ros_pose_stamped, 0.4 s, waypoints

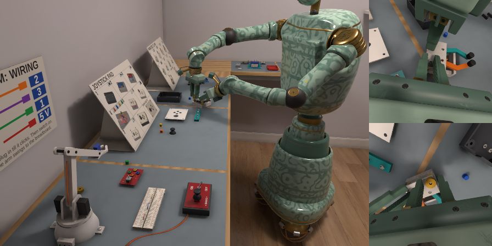R 625 -155 857, 2 -1 -100, 33 -94 1, 31. L 596 -105 856, 43 -73 -53, -86 -50 -1, 12. Base. Camera 1043 1229 1372, -23 -88 -43, -97 26 -1
right_pose: {position: {x: 0.6245, y: -0.1555, z: 0.8566}, orientation: {x: 0.986, y: 0.169, z: 0.007, w: 0.006}}
right_gripper: {position: 0.0305}
left_pose: {position: {x: 0.5958, y: -0.1046, z: 0.8564}, orientation: {x: 0.756, y: -0.437, z: 0.424, w: 0.240}}
left_gripper: {position: 0.0124}
base: {forward: 0.0000, left: 0.0000, turn_left: 0.000}

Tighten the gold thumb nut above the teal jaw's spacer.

right_pose: {position: {x: 0.6251, y: -0.1558, z: 0.8564}, orientation: {x: 0.833, y: 0.553, z: 0.006, w: 0.007}}
left_pose: {position: {x: 0.5956, y: -0.1039, z: 0.8471}, orientation: {x: 0.762, y: -0.437, z: 0.415, w: 0.236}}
